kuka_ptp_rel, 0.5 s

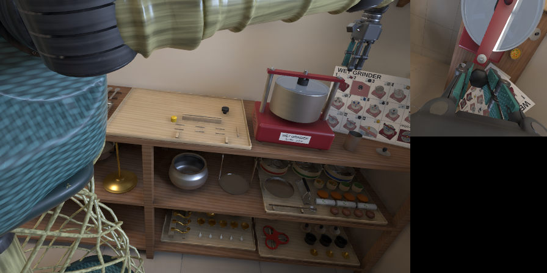R joints 102 28 63 39 113 86 -123, 1016 -415 342, -1 -1 -100, 76 65 -1, 33. Torso joints 788. Base. Camera -118 -574 581, 69 49 -54, 63 -77 10

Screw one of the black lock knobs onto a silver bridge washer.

PTP_REL {A1 1.07, A2 2.92, A3 -0.28, A4 8.86, A5 -0.62, A6 -2.61, A7 5.82}
GRIP(0.2)
